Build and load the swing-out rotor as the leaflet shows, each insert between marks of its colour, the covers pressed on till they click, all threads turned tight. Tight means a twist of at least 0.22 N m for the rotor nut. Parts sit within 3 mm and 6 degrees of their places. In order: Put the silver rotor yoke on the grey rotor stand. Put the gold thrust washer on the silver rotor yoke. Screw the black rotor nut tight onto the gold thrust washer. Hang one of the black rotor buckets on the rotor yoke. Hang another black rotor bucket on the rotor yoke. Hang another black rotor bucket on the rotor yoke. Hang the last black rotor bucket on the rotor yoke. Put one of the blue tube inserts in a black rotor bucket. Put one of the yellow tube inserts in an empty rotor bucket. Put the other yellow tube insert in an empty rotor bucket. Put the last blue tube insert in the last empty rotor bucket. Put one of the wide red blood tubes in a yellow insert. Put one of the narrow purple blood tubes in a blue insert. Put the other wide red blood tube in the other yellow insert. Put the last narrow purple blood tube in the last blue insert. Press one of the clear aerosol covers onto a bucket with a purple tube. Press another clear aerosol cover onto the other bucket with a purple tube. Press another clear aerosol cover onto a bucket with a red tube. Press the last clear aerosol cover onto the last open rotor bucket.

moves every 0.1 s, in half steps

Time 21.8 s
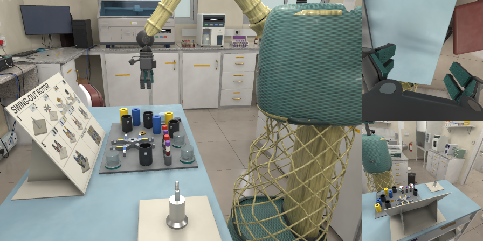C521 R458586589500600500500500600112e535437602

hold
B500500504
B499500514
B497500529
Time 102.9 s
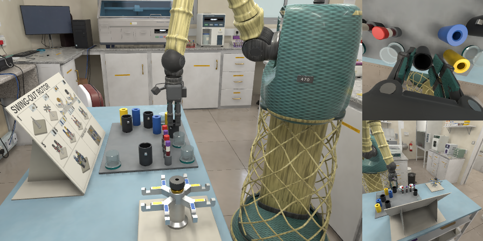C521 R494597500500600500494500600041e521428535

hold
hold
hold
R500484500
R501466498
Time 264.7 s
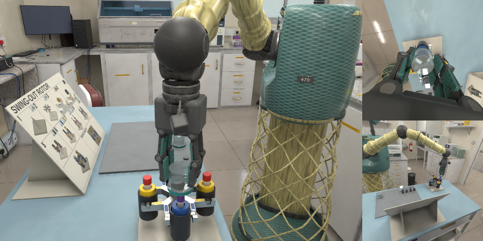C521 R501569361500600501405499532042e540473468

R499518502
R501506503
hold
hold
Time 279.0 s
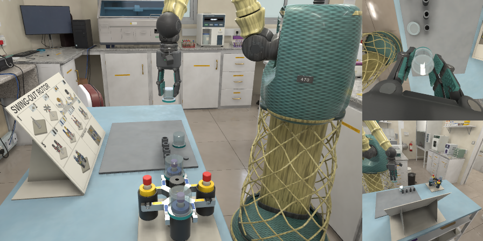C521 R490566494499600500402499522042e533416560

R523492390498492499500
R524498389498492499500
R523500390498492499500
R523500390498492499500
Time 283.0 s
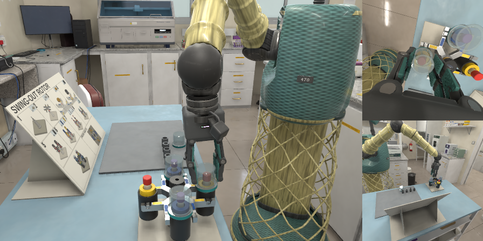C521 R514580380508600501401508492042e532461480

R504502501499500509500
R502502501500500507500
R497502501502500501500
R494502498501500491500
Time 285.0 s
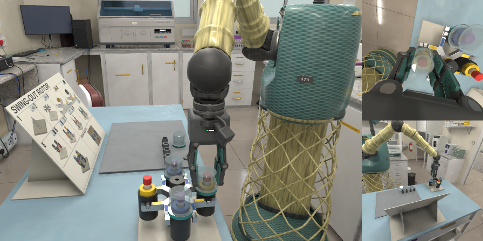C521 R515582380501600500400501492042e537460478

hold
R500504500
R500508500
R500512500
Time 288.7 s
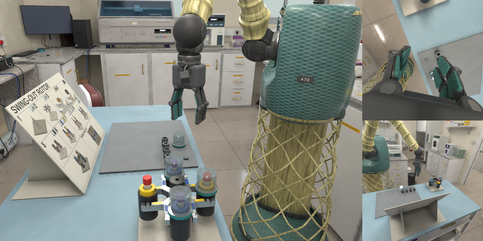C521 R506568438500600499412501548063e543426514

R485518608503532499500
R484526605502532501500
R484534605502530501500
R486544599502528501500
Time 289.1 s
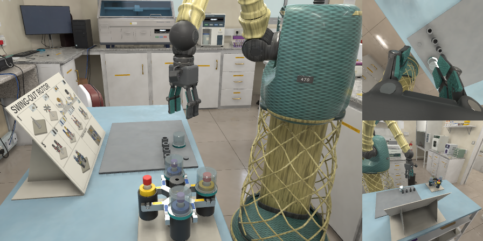C521 R502573461500600499426501567063e544421522

R485556594503526499500
R488566579503522499500
R492576562502518501500
R495568540502512501500
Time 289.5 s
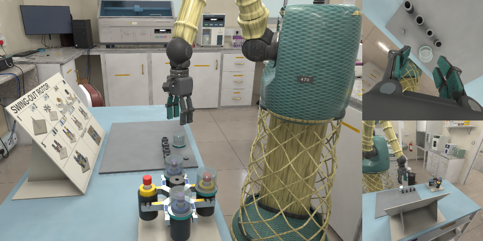C521 R499587478500600500438500579063e537425521

R498552521
R502532508
hold
hold
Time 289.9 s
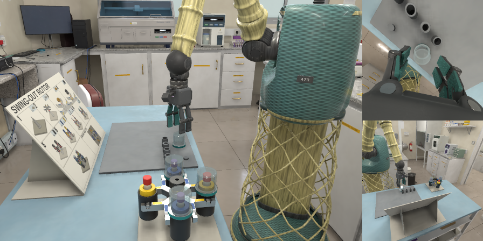C521 R499595481500600500440500580063e533429518

hold
R500500500
R501508498
R501520498
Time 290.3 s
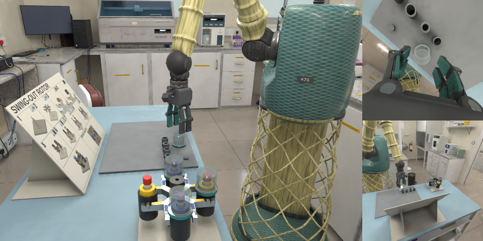C521 R499596481500600500440500580063e533429517

R501532498499502502500
R501538498
R503534499500500500500
R502526501
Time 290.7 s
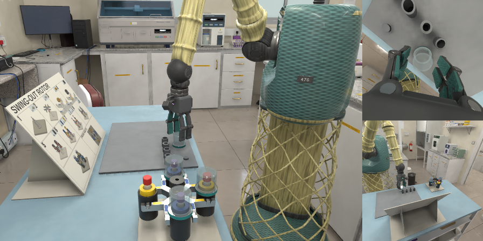C521 R499603480500600500441500581063e529434512

R500514500
R500506500
hold
hold
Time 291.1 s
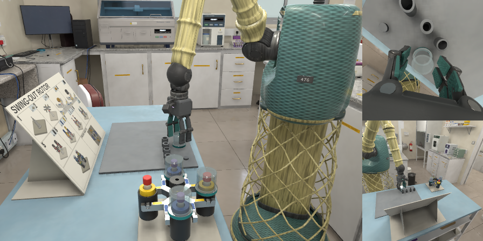C521 R499605481500600500441500580063e528436511

R500498500500500500460
R500498500500500500460
R502500501500500500460
R503500499500500500460
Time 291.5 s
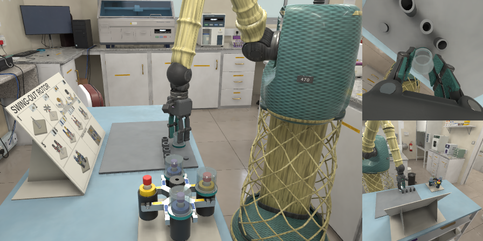C521 R499605481500600500441500580042e528435511

R503500499500500500490
R500500500500500500490
R500500500500500500490
hold
hold
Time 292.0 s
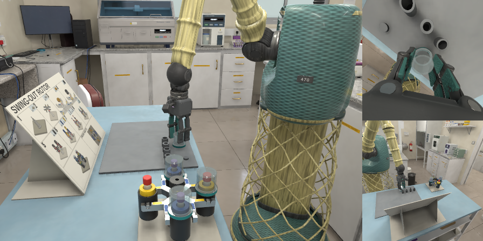C521 R499605481500600500441500580042e528435511

hold
hold
R501484498
R501466496
R498442489
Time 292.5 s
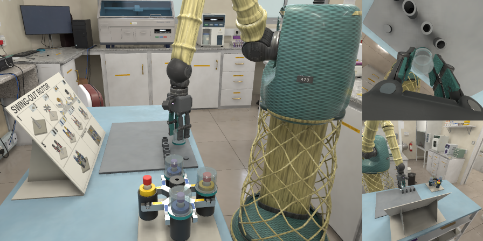C521 R499600480500600500441500580042e530433513

R497422479
R496412463
R493412447
R488418432e534476514
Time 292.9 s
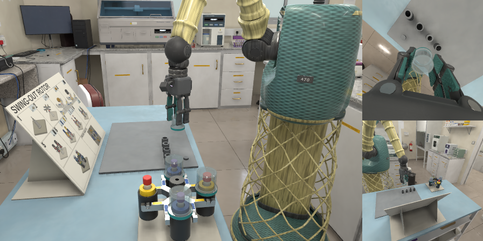C521 R498582471500600500441500580042e540424519

R488428422
R485440415
R483448407
R484458402
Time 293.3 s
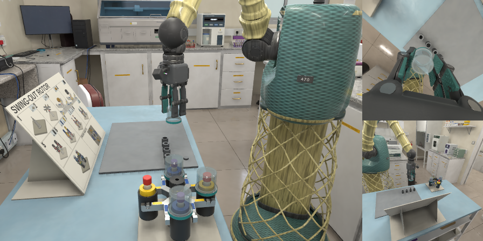C521 R494569452500600500441500580042e545423517

R485468398
R481480396
R482490394
R482496394
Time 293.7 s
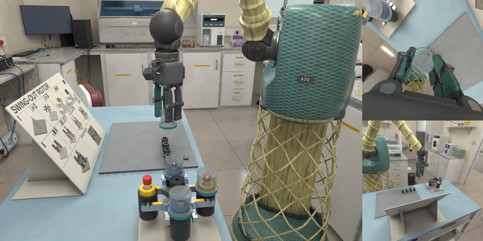C521 R491565430500600501441499580042e545430506

R482500394
R482500394
R482502394
R482502394
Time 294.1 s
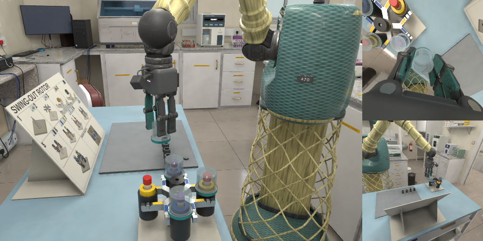C521 R487565407500600501441499580042e543441492

R483502392
R482502394
R481504396
R483514404
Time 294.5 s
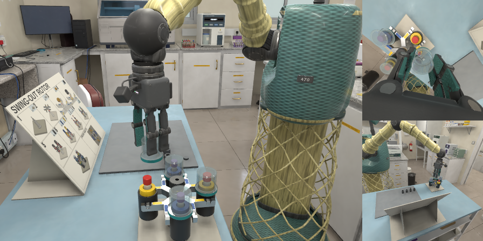C521 R483565384500600501441499580042e540457479

R486524421
R492532454
R497532483
R500518500
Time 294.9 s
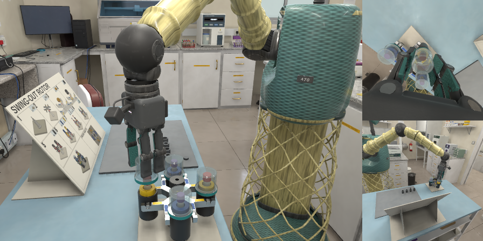C521 R482572375500600501441500580042e538469471

R501504503
hold
hold
R502502501
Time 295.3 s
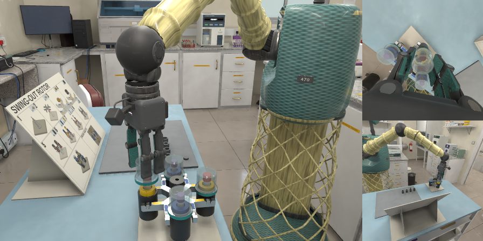C521 R482572375500600500441500580042e538469471

R502506501501500503500
R503508502499500504500
R504510501499500504500
R503510502499500504500
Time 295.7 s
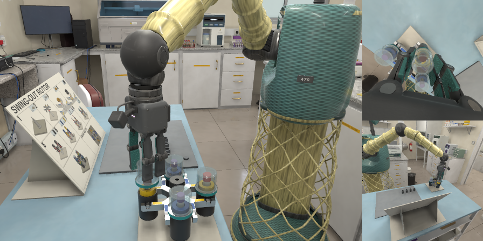C521 R482574375497600500441499580042e539468470

R503510502499500504500
R503510502499500504500
R503510499499500504500
R503510499499500504500
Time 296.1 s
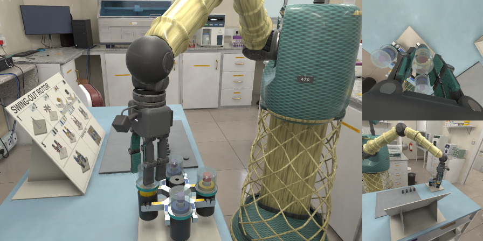C521 R483577376494600499441497580042e541468470

R503510502
R502510501501500503500
R500510500
R497508501
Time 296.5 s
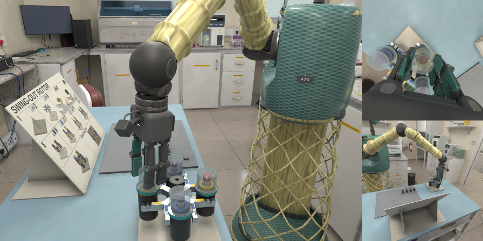C521 R483579376493600500441496580042e542469469

R496506499501500498500
R494502501500500493500
R496502499501500491500
R502502501501500496500
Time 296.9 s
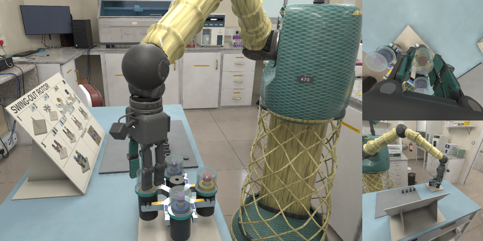C521 R482580376497600500441498580042e539471469

R509502501499500504500
R510500500498500511500
R507500500498500513500
R500502500
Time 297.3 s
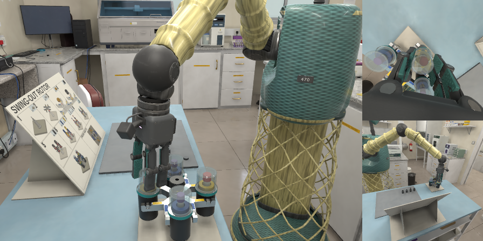C521 R483580376490599499441495581042e543469468

R496502499500500500500
R493500500501500491500
R491500499502500487500
R493502500501500488500
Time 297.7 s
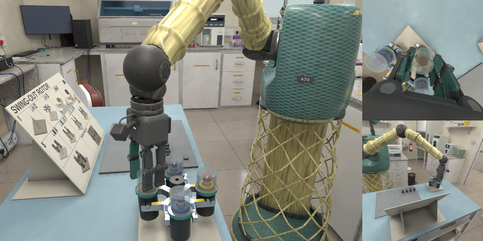C521 R482581376497600500441498580042e540471469

R494502501500500493500
R497500501
R498502499499500497500
R498504499501500496500
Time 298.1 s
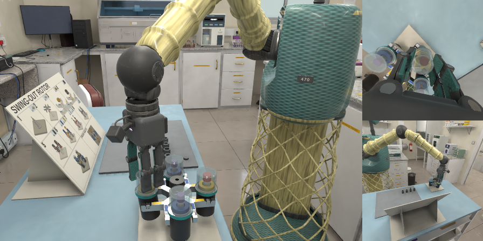C521 R481581376501600500441500580042e537473469

R500504500
R503504499501500503500
R504504501
R503504499499500504500
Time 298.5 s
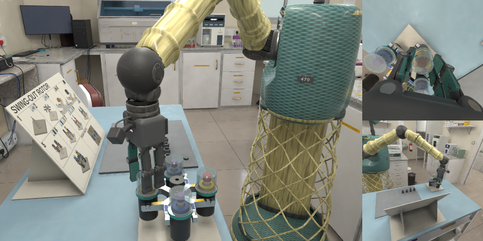C521 R482581376500600500441500580042e537473469

hold
hold
hold
R501506498
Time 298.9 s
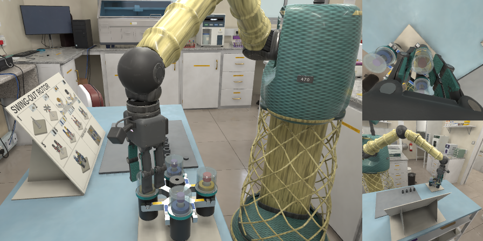C521 R482581376500600500441500580042e537473469

R501510498
R501514498
R501518498
R501524498
R501528498
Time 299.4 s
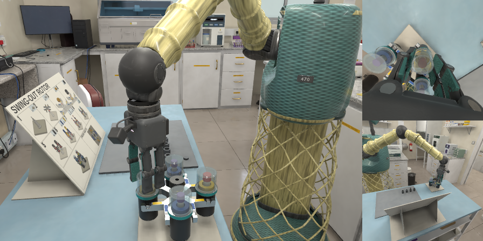C521 R482582376499600500441500580042e537473469

R499502497
hold
hold
hold
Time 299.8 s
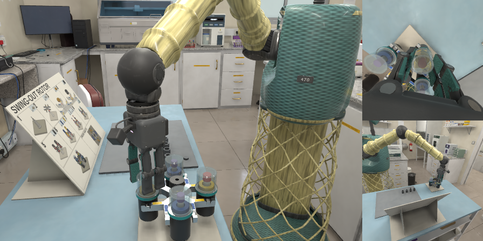C521 R482582375500600500441500580042e537473469

hold
R500502500
R500502500502500501511
hold
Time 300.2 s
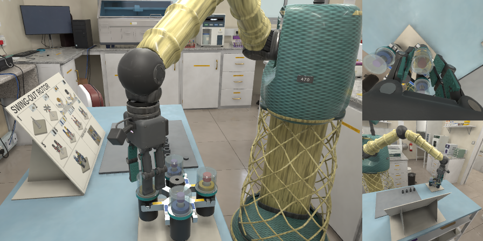C521 R482582375500600500441499581053e537473469

hold
hold
R502498501
R502490501
R502478501498500499500
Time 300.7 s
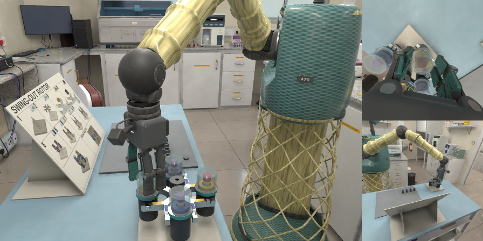C521 R482582375499600501441499581053e537473469

R502458501
R502436501
R504418505
R508408513500500500537
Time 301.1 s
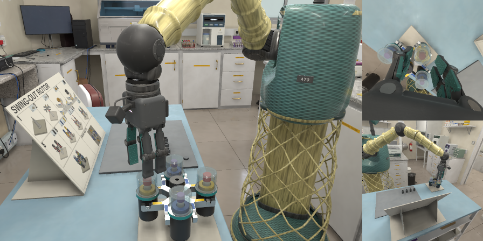C521 R482569376500600500441500581053e539467472

R515420527
R524446543
R526474544
R521492536
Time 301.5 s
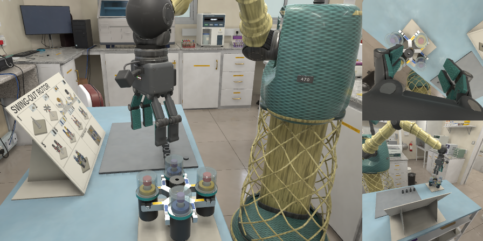C521 R487557384500600499441500580090e543454479

R513502521
R504502508
hold
hold
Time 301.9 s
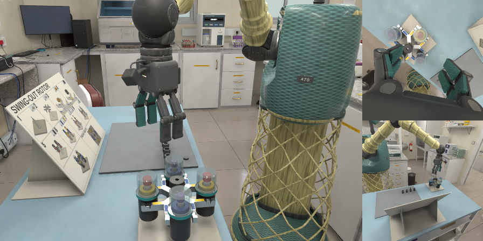C521 R488557386500600500441500580090e544451481

hold
hold
hold
R502500501
